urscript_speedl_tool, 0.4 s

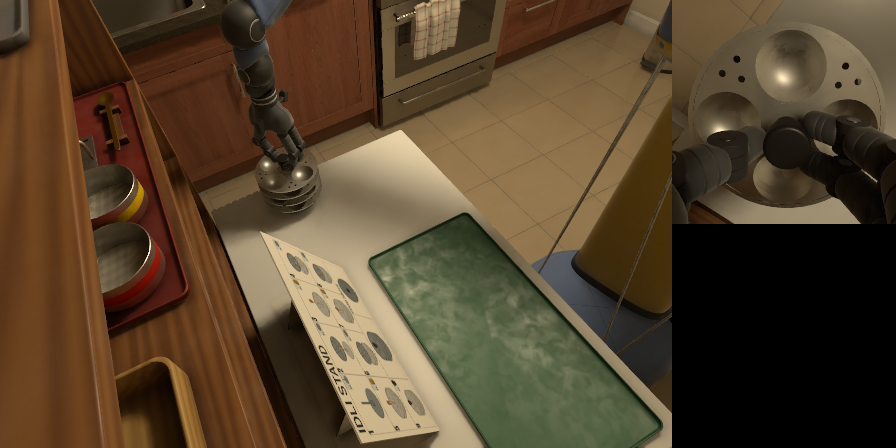R -227 758 814, 0 100 0, 89 0 -46, 23, tips 0 -23 176, 15 22 178, -15 22 177. Camera 912, -9 79 61, 99 11 0

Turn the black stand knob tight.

speedl(in_tool([0.006, 0.001, 0.000, 0.00, -0.01, 1.83]), a=5)
rq_move(241)
set_thumb([0.000, 0.000, 0.000])
set_index([0.000, 0.000, 0.000])
set_middle([0.000, 0.000, 0.000])
